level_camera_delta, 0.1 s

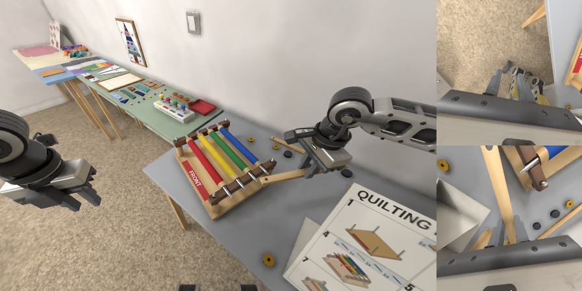R 252 361 260, 3 100 3, -20 -3 98, 21. L -310 348 158, -1 100 0, 96 0 29, 32. Base. Head 0 45. Camera 522, 0 71 71, 100 0 0

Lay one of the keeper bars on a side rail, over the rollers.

R442491503498485502479 L500500500 B500500500
